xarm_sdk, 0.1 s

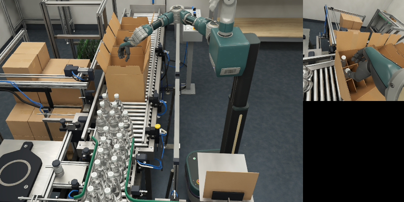R 616 -294 360, 19 18 -96, 68 -74 0, 37, tips 15 21 124, 21 73 125, 4 73 125, -12 73 121, -28 76 109. Base. Camera 522 1422 1436, -3 -76 -65, -100 7 -3
arm.set_servo_cartesian([615.7, -293.5, 360.0, -179.9, -15.4, 42.6])
arm.set_gripper_position(330)
arm.move_thumb(15.5, 20.8, 123.8)
arm.move_index(20.6, 72.9, 124.8)
arm.move_middle(3.8, 73.3, 125.0)
arm.move_ring(-12.4, 73.3, 121.3)
arm.move_little(-28.0, 75.7, 109.5)
base.move(0.0, 0.0, 0.0)

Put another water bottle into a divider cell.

arm.set_servo_cartesian([615.7, -248.7, 381.5, -179.6, -18.0, 42.5])
arm.set_gripper_position(371)
arm.move_thumb(15.5, 17.8, 123.8)
arm.move_index(20.6, 75.9, 124.8)
arm.move_middle(3.8, 75.3, 125.0)
arm.move_ring(-12.4, 76.3, 121.3)
arm.move_little(-28.0, 78.7, 109.5)
base.move(-0.2, 0.3, 0.0)
